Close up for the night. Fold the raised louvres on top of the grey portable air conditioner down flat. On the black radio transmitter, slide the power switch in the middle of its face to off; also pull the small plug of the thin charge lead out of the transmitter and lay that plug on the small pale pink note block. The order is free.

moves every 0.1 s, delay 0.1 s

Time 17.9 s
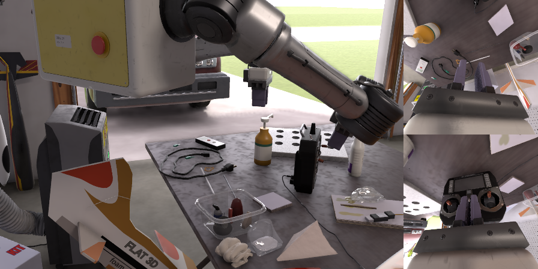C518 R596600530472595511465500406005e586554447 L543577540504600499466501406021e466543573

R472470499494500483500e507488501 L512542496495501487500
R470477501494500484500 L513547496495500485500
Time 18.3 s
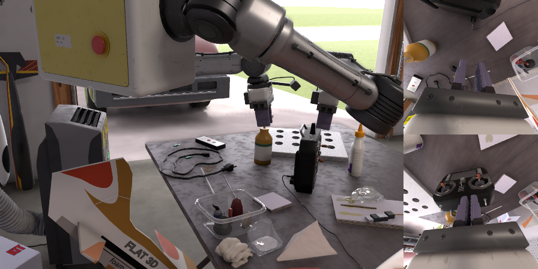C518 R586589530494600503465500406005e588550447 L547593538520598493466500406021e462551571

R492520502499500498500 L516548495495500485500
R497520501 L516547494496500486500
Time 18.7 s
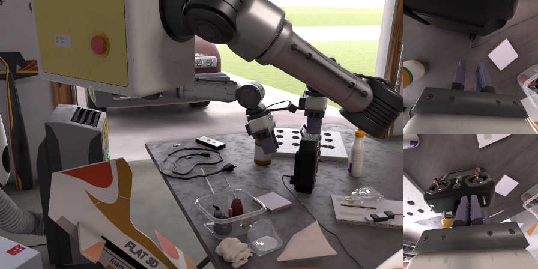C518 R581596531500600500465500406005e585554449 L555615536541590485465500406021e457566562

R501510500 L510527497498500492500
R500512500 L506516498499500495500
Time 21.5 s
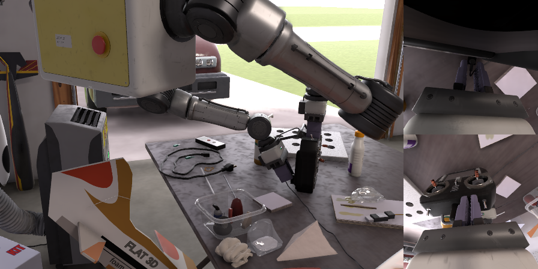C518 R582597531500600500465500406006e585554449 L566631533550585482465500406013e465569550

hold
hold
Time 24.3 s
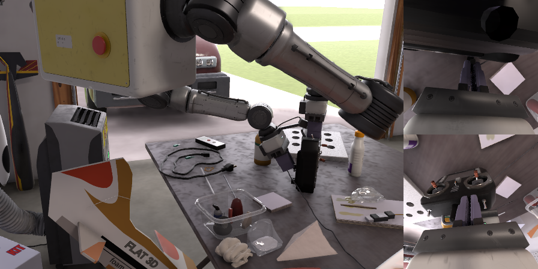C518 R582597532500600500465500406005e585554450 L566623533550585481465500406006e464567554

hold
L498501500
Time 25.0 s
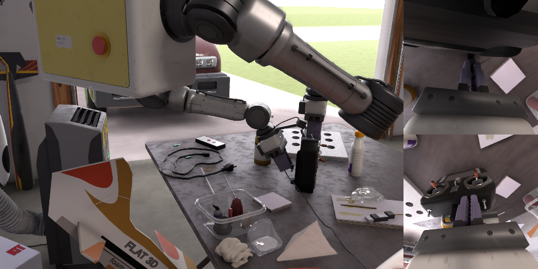C518 R581596531500600500465500406005e585554450 L562623533547587483465500406006e462567556

R503470502500500500540 L476502484503500509500
R507467502500500500540 L480504475503500508500
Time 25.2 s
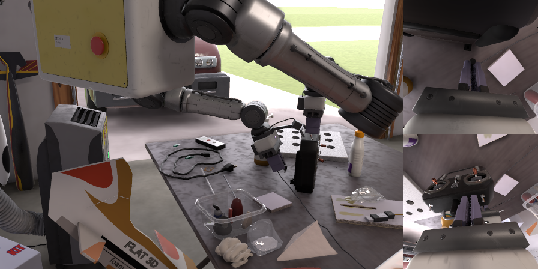C518 R581590531500600500465500406005e587552450 L557623530541590485465500406006e460568557

R512469501500500500540 L483505468503500508500
R519470500500500500540 L484506464502500508500
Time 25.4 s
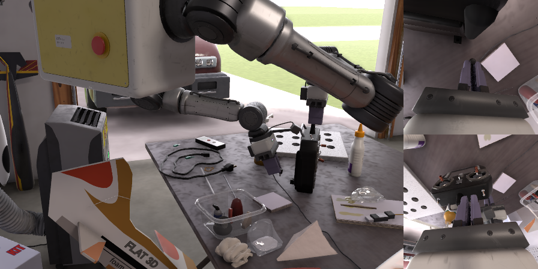C518 R583583532500600500465500406005e588549451 L553624523536592487465500406006e460569555

R522475499500500500540 L486506465502500508500
R517483500500500500540 L487506467503500507500
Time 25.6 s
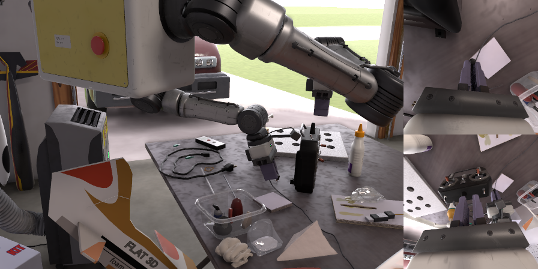C518 R588578532500600500465500406021e590546451 L550626516531594488465500406006e461571552

R510491500500500500540 L488506472502500506500e506502489
R503497500500500500540 L490509480501501504500
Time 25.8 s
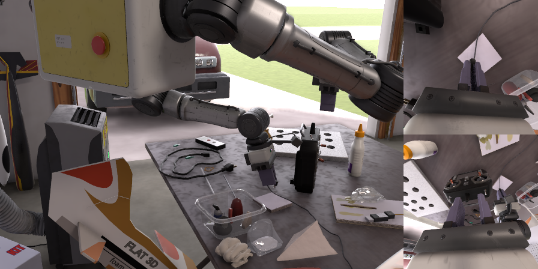C518 R590576532500600500465500406034e590545451 L548626511528596490466500406006e461571551

R501500500500500500540 L494511489501501503500
R500501500500500500540 L497512494
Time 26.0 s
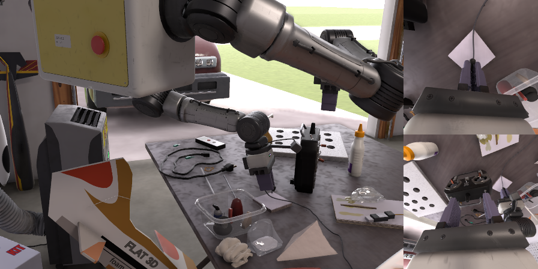C518 R591575531500600500465500406057e590544451 L545629507524597491465500406006e462572548

R500501500500500500537 L499511497
L500510499
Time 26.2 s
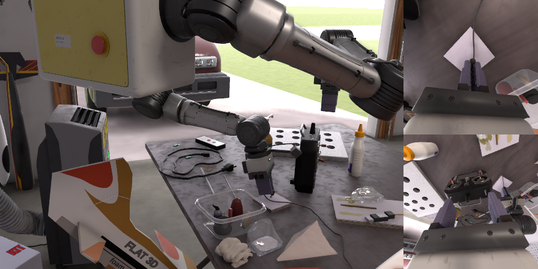C518 R591575531500600500465500406075e590544451 L545632506524597491465500406006e462573547

L500508500
hold
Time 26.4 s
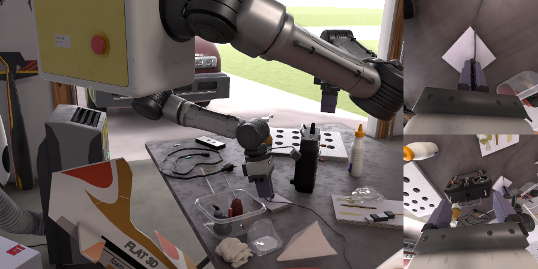C518 R591575531500600500465500406088e590544451 L545633506524597491465500406006e462573546

hold
L499502500500499501512
hold
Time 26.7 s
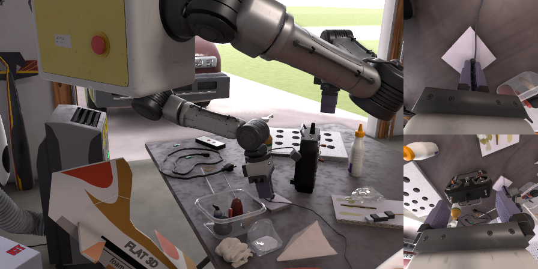C518 R591575531500600500465500406094e590544451 L545633506524597491465500406006e462573546

L499502500500500500500
R499500500
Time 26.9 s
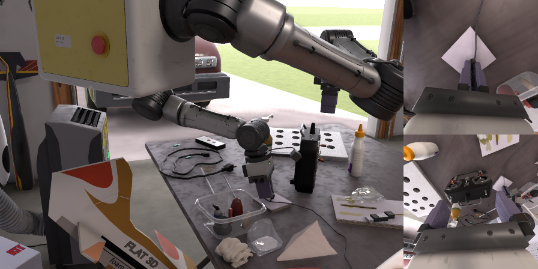C518 R591575531500600500465500406094e590544451 L545633506524597491465500406007e462573546

hold
hold
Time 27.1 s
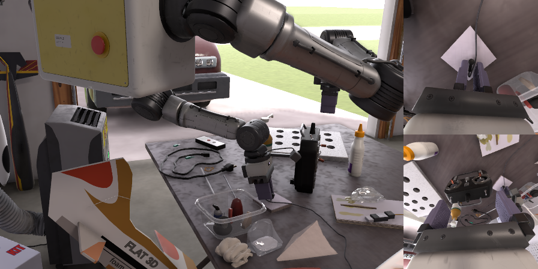C518 R590575531500600500465500406094e590544451 L545634506524597491465500406018e462573546

hold
hold
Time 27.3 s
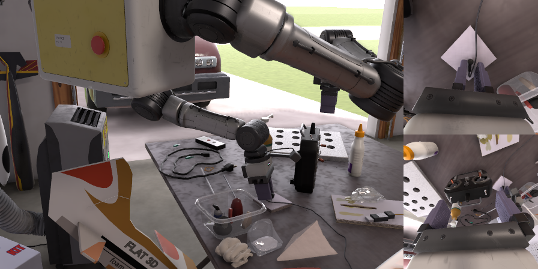C518 R591575532500600500465500406094e590544451 L545633506524597491465500406018e462573546

L500500500500500500521
hold
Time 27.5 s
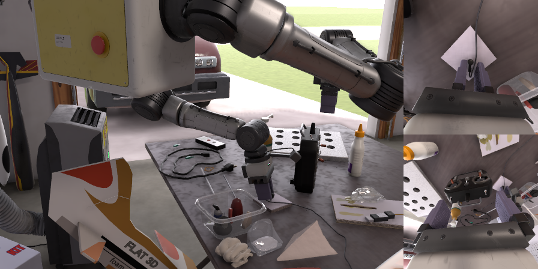C518 R591575531500600500465500406094e590544451 L545633506524597491465500406018e462573546

hold
hold
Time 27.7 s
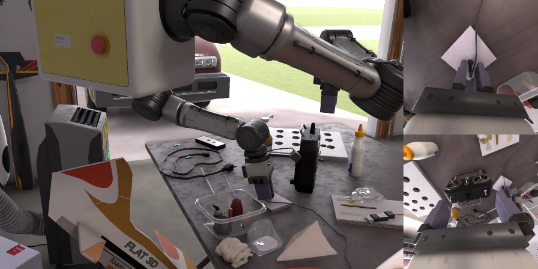C518 R591575532500600500465500406094e590544451 L545633506524597491465500406018e462573546

hold
hold
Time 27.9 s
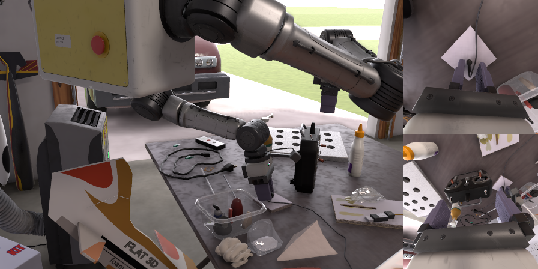C518 R591575531500600500465500406094e590544451 L545633506524597491465500406035e462573546

hold
hold
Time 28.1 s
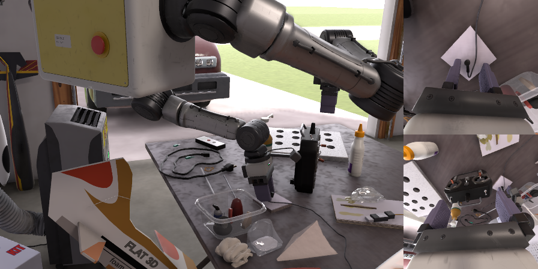C518 R591575531500600500465500406094e590544451 L545633506524597491465500406039e462573546

L500499500
L500494500
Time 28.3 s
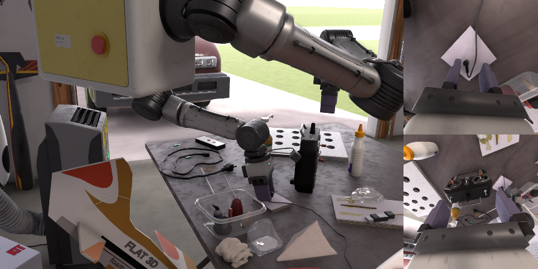C518 R591575531500600500465500406094e590544451 L545633506524597491465500406039e462573546

L500488501500500500540
L499481501500500500540
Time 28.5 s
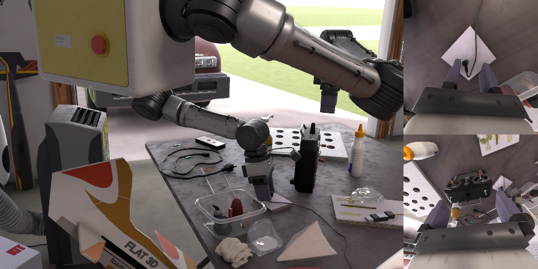C518 R591575531500600500465500406094e590544451 L545632506524597491465500406039e462573546

L498475501500500500540
L496467501500500500540
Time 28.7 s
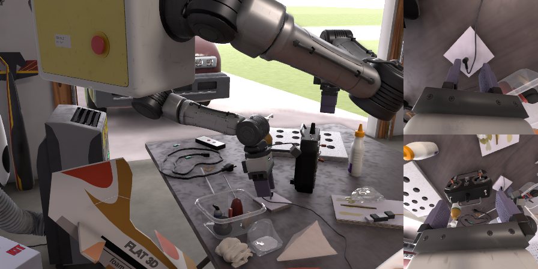C518 R591575531500600500465500406094e590544451 L545629506524597491465500406040e462572548

L494462503500500500540
L492461503500500501536
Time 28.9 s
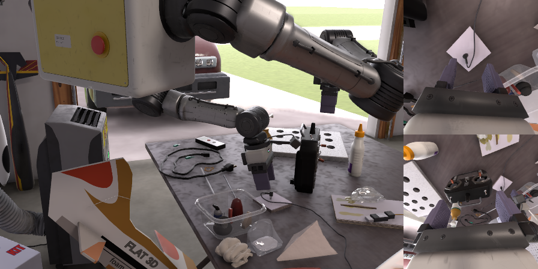C518 R591575531500600500465500406094e590544451 L544622506524597491465500406058e462571550

L492463503
L494472502
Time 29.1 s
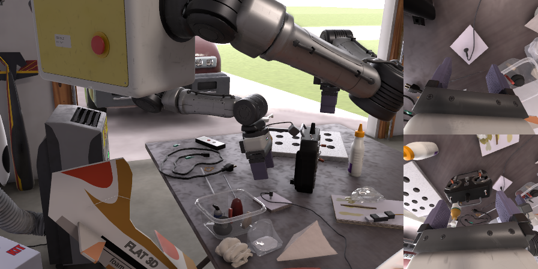C518 R591575532500600500465500406094e590544451 L543613507524597491465500406076e462569554

L497482502e501492509
L498492500500500500500
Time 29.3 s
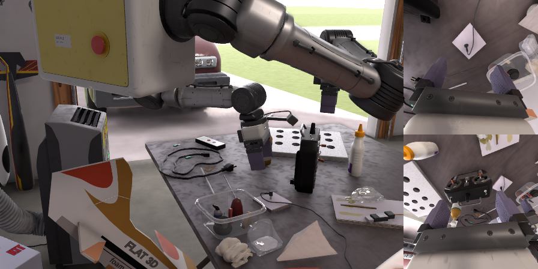C518 R591575532500600500465500406094e590544451 L541606508524597491465500406094e462566557

hold
hold
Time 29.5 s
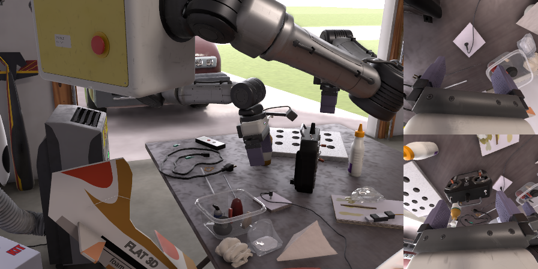C518 R591575532500600500465500406094e590544451 L541605508524597491465500406094e462566557

hold
hold
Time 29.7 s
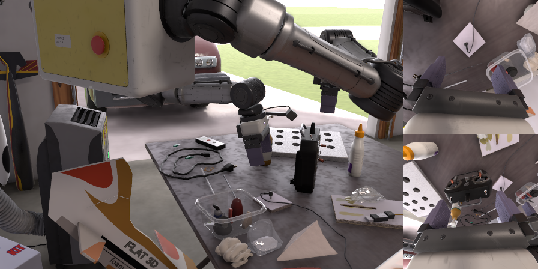C518 R591575531500600500465500406094e590544451 L541605508524597491465500406094e462566557

hold
L501499500
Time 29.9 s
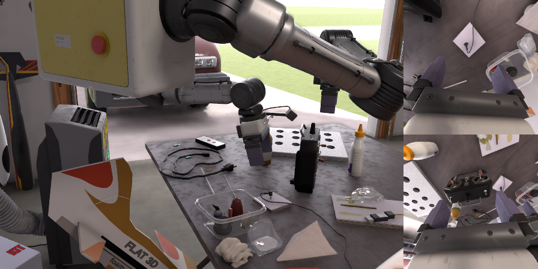C518 R591575532500600500465500406094e590544451 L541605508524597491465500406094e462566557

L503499501
L503499501
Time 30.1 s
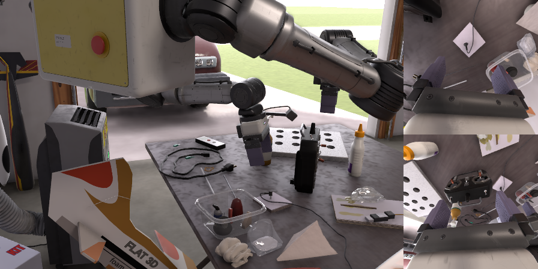C518 R591575531500600500465500406094e590544451 L541605508524597491465500406094e462566557

hold
hold
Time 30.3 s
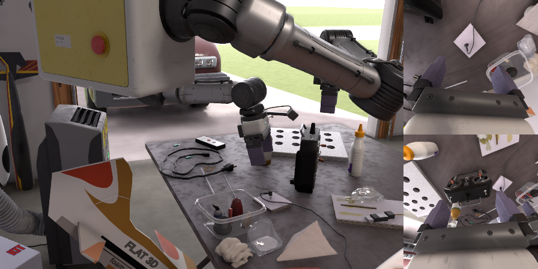C518 R591575532500600500465500406094e590544451 L542604508524597491465500406094e462566557

hold
hold
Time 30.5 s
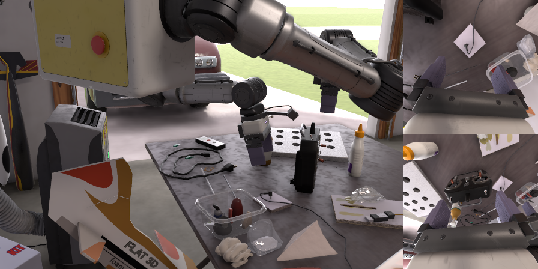C518 R590575531500600500465500406094e590544451 L541604508524597491465500406094e462566557

hold
hold
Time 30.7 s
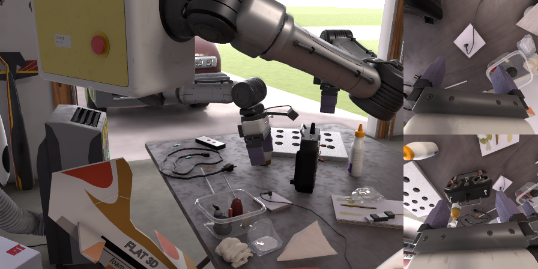C518 R591575531500600500465500406094e590544451 L541604508524597491465500406094e462566557

hold
hold
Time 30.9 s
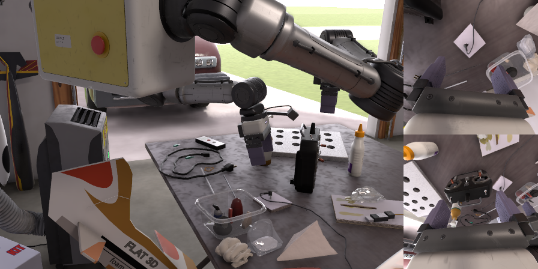C518 R591575531500600500465500406094e590544451 L541604508524597491465500406094e462566557

hold
hold
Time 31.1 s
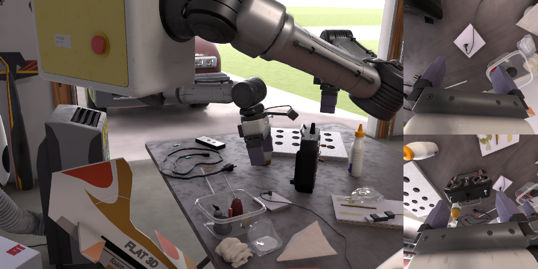C518 R591575531500600500465500406094e590544451 L541604508524597491465500406094e462566557

hold
hold
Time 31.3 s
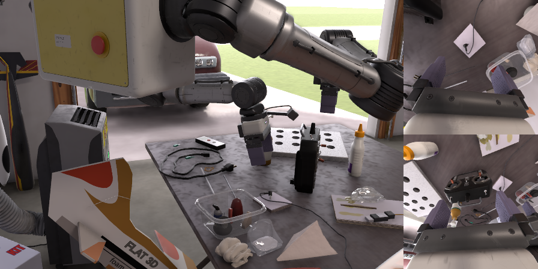C518 R591575531500600500465500406094e590544451 L541604508524597491465500406094e462566557

hold
hold
